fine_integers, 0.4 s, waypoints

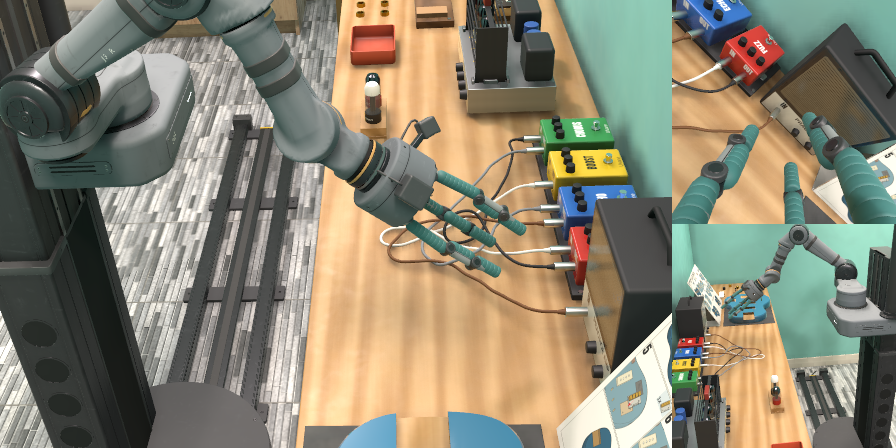R 624 -239 157, 79 0 -62, 62 0 79, 57. Base. Camera 497 -1173 884, -7 80 -59, 100 4 -6
62402,-23890,15683,16805,16782,8201,5749,0,0,0

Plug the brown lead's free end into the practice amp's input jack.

done
